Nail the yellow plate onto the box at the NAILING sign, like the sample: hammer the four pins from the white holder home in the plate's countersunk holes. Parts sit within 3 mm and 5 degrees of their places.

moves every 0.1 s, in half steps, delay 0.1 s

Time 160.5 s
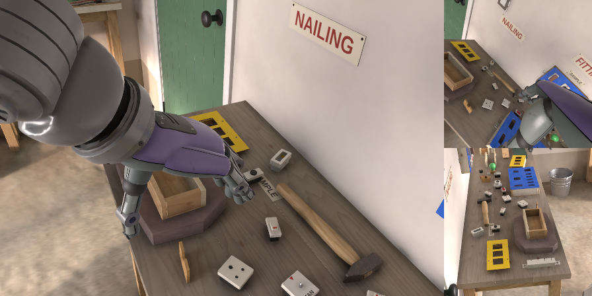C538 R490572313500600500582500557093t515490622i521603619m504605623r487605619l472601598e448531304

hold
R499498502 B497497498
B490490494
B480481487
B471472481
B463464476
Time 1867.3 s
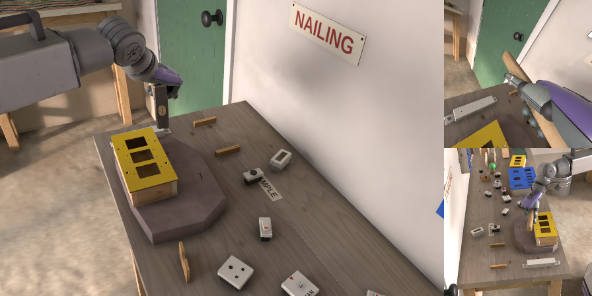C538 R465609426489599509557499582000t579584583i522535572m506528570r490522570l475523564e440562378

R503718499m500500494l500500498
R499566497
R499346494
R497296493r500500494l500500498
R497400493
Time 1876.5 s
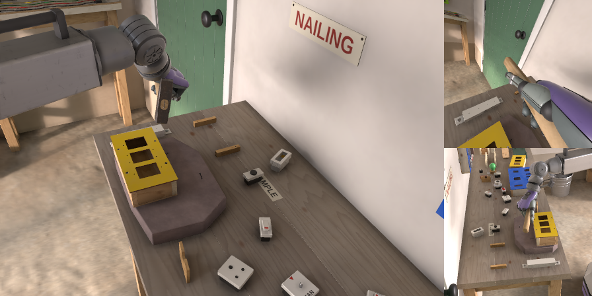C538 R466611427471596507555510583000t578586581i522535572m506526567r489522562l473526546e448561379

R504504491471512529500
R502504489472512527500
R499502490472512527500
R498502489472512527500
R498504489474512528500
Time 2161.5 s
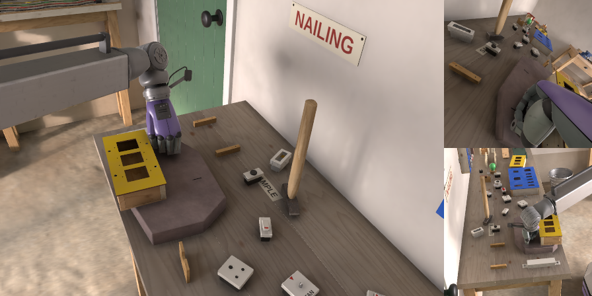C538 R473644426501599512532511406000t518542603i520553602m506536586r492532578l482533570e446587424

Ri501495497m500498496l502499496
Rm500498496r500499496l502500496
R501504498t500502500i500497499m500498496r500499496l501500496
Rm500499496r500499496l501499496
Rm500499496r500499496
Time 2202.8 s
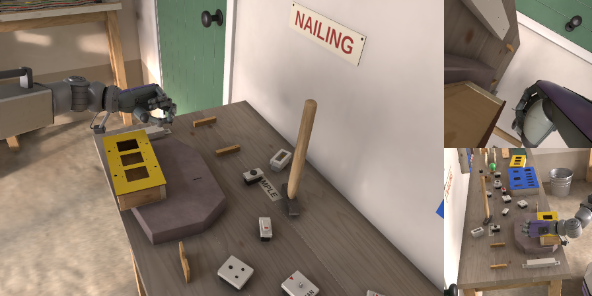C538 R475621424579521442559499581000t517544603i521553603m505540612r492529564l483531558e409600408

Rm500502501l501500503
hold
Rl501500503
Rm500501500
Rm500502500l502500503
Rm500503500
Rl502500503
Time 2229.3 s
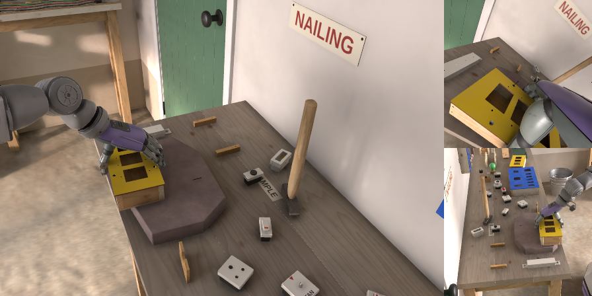C538 R454634400500600500593500536093t515487620i521612614m504600622r487611617l472603598e414580367

Rt501534502i500486504m500489501r500495502l500498501
Ri500488503m500485501r501494502
Ri500490503l501499501
Rt498531502
Rt497531501
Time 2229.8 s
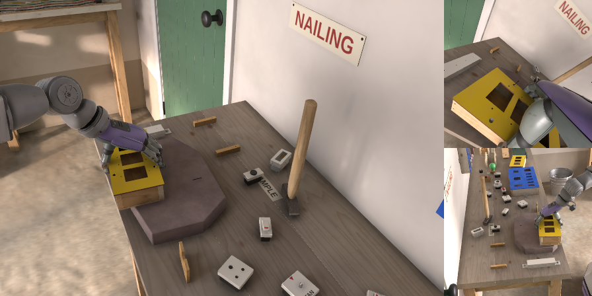C538 R454634400500600500593500536093t517493622i521606616m504600623r487608618l472602598e414579367

Rr500496501l500498501
hold
hold
Rt496530501m501486501r501497501
hold
hold
Rt495530501l501499500
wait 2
R506502494
R515500491
R528500487501496498500t494530501m501485501
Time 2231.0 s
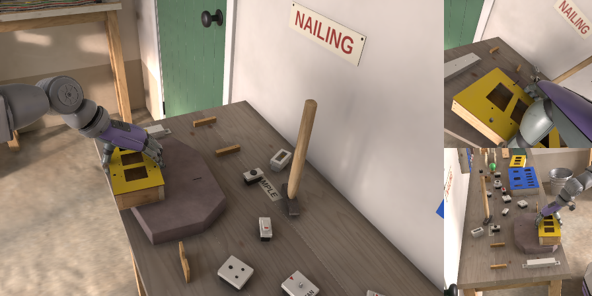C538 R454634400500600500593500536093t516494622i521607616m504601623r488608617l472602598e414579367

R535500483
R540500479501494498500
R542500480501494498500
R544500481501494498500
R541500481501494498500
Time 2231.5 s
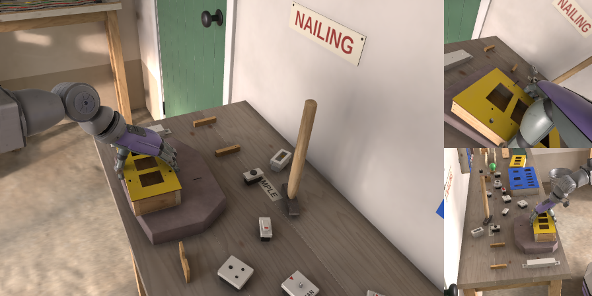C538 R463634396499600500592500540093t515493622i521607616m504601623r488608617l472602598e422579363

R535500483501494498500
R530500484499494497500
R518500490
hold
hold
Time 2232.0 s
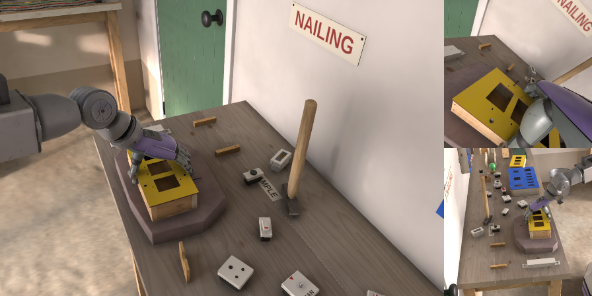C538 R470634393499600500590501543093t515493622i521607616m504601623r488608617l472602598e429579361

hold
Rt497515502i500495502m501493501r500498501l500499501
Rt501500500i500499500m500499500r500499500l500499500
Rt500499500i500501500m500501500r500501500l500501500
Ri500501499r500501499l500501499
Rt499500500m500501500r500501499l500502499
Rt499500500i500501499r500501499l500502498
Rt499496498i500505496m500504499r500505497l500503497
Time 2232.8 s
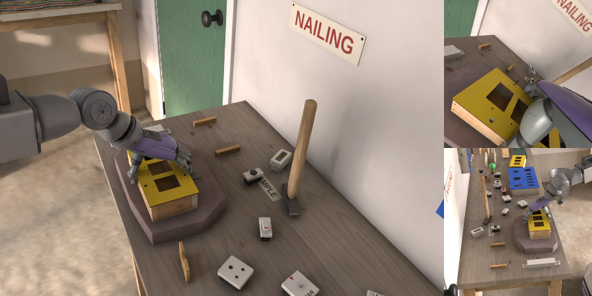C538 R470634393500600500590500543093t516490622i521609615m504604623r488610616l472604597e429580360

Rt503489495i500512492m500512495r500508495l500507494
Rt503485492i500513491m500514492l500507494
Rt499491495i500508495m500510494r500507495l499506495
Rt497498498m500503498r500504497l500502499
Ri500499501r500502499
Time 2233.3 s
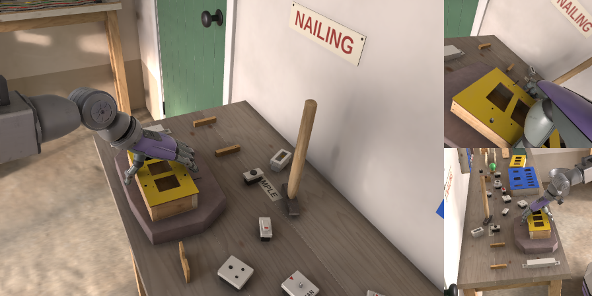C538 R470634393500600500590500543093t514477615i521622606m504617615r487619610l472612590e429580360

Ri500498502r500499501l500500501
Rt501500500i500497502r500498502
Ri500497502r500497502
Ri500497502
Ri500497502
Ri500498502r500499501
Ri500498502
Ri500498502
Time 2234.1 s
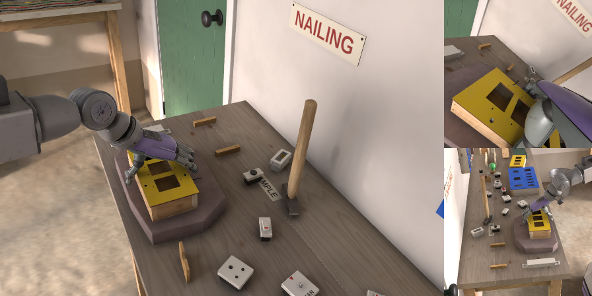C538 R470634393500600500590500543093t515478616i521617611m504617616r488617612l472612590e428580360

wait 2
R499488497
R499476497
R499460497
R501446498500498500500
R504440501502490501500
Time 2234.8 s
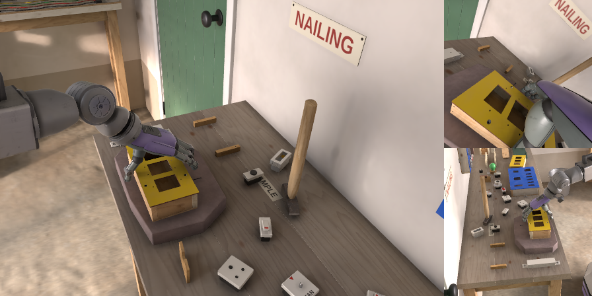C538 R470630393500600500590500543093t515478616i521615612m504617616r488617613l472612590e428577360

R511442502500480500500
R517454504500472500500
R520462506500466500500
R520470506502464501500
R520470506503464499500
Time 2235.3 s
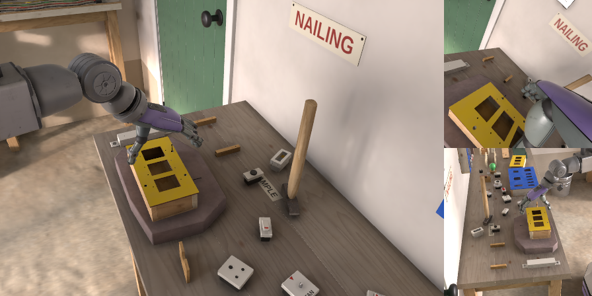C538 R473618394500600500581500558093t515478616i521615612m504617616r488617613l472612590e433566358

R518472505501464498500
R518472505500466500500
R517476504500472500500
R512484503502480501500
R504490501500488500500
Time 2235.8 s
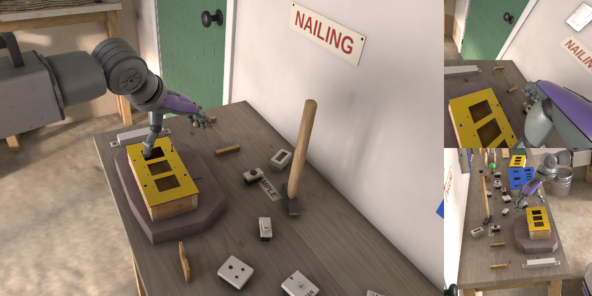C538 R478611396500600500561500580093t515478616i521615612m504617616r488617613l472612590e443561356

hold
hold
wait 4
Rm500499500
Rt500502502i498497502m499488503r500493503l500499501
Rt501506504i496493505m500457502r499470506l500484510
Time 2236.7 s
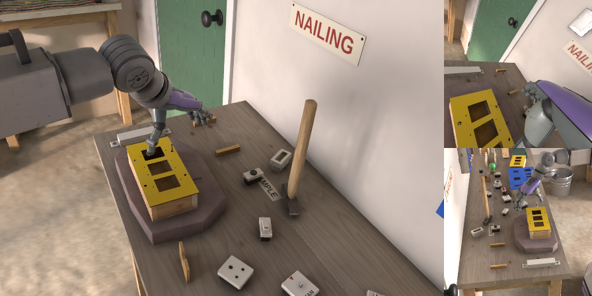C538 R478610396500600500556500583093t515478616i521615612m504616616r488617613l472612590e445560356

Rt500510505i495490506m501431482r501432491l503450512
Rt501510504i496491504m502439474r503428473l508430492
Rt502506503i498494502m502463471r504447461l509440473
Rt503503502m501488486r503478471l507467471
Rt499501500m501495492l503490485
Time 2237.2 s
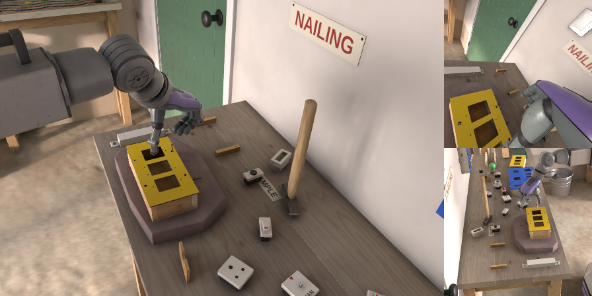C538 R478610396500600500556500583068t516490622i516604618m506541593r490535587l479538584e445560356

Rm500497495r501499495l502498496
Rr500499497l502499497
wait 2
Rl501500498
Rt500505501i499486500l501500498
Rt500509500i499480493
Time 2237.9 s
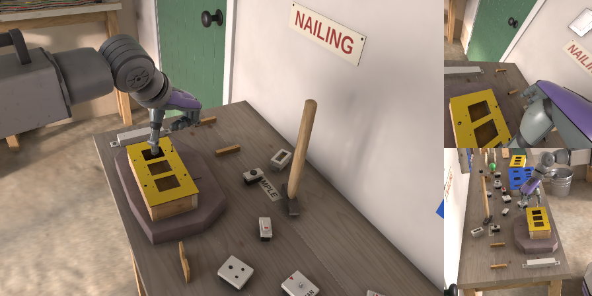C538 R478610396500600500556500583064t515490622i516603618m506537587r491531578l481532573e445560356

Rt500511500i500479487
Rt500510499i502486487
Rt500510493i502489492
Rt500511487i502490497
Rt500511486i501490499
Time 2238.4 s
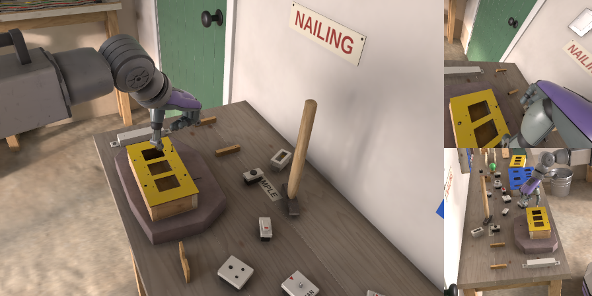C538 R478610396500600500556500583035t515507618i516576606m506537587r491531578l481532571e445560356

Rt501510490i501490500
Rt501510494i501490499
Rt502510496i501495499
Rt502511498i501495499
Rt501511499
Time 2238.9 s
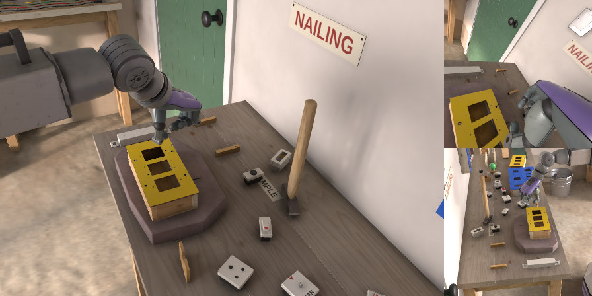C538 R478610396500600500556500583012t517523605i518563604m506536587r491531578l481532571e445560356

Rt500510500
Rt500502499i500498499l501500499
Rt500503497i501493496m500499497r500499497l502500497
Rt500498500i499500500m500500501r500500501l501500500
Rt500502501i500502501m500500501r500500501
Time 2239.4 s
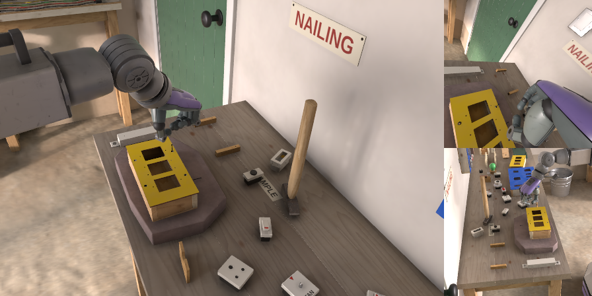C538 R478610396500600500556500583000t517533603i519557602m506536585r491531577l481532570e445560356

Rt501501500i500501501m500500501r500500501l501500501
Rt500503499i500502501m500500501
Rt500502500
hold
hold
Rm500500499
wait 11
R506504499502492501500
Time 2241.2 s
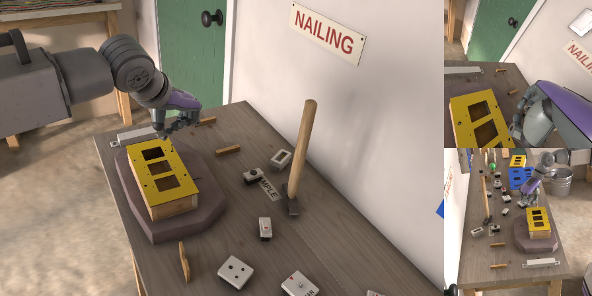C538 R478610396500600500556500583000t518536604i519560604m506536586r491531578l482532570e445560356

R510510499502482501500
R519518500500472500500
R521520502500466500500
R523524501500462500500
R523524501500460500500
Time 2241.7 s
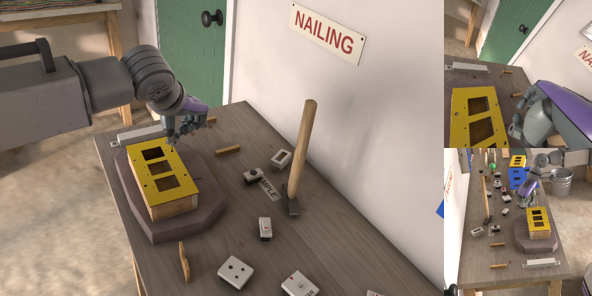C538 R482614397500600500539500592000t518536604i519560604m506536586r491531578l482532570e452563356

R525524502500460500500
R525526502500462500500
R523534501499462502500
R520542499496464502500
R518550498493468503500
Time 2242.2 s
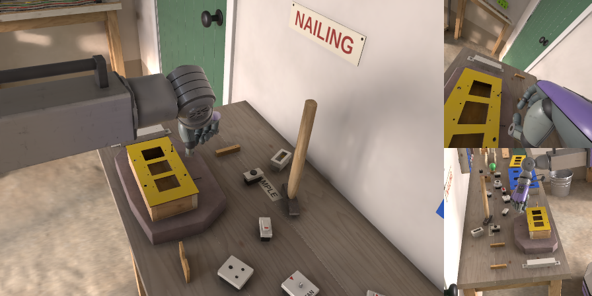C538 R488622398500600499506501600000t518536604i519560604m506536586r491531578l482532570e467569357

R515558495491470503500
R512558496488472504500
R512556496488474504500
R509546497491480503500
R507534497494486501500
